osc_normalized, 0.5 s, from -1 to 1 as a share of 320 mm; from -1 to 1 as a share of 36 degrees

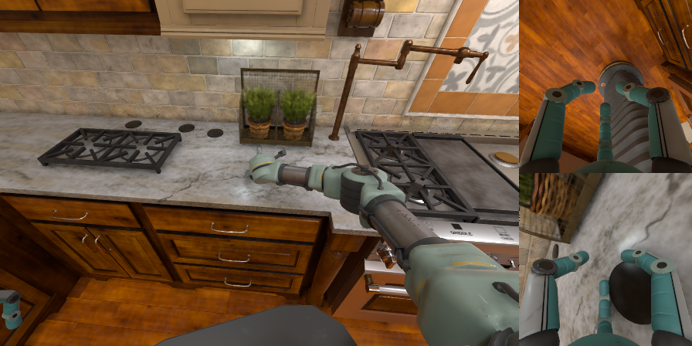R 773 -189 25, 81 -14 -57, -56 9 -82, 55, tips 0 -36 146, 32 16 146, -31 16 146. L 297 387 138, 1 0 -100, 86 -50 0, 36, tips 0 26 147, 22 -13 146, -22 -13 146. Base. Head -14 41. Camera 108 -19 586, 73 -19 -66, -25 -97 0

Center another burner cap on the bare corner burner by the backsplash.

[-0.261, 0.051, 0.002, 0.000, 0.000, 0.000, 0.20, 0.000, 0.000, 0.000, -0.003, 0.007, -0.001, 0.001, 0.004, 0.001, -0.001, 0.000, 0.000, 0.000, 0.000, 0.000, 0.49, 0.000, 0.000, 0.000, 0.000, 0.000, 0.000, 0.000, 0.000, 0.000, 0.000, 0.000, 0.000, 0.000, 0.000]
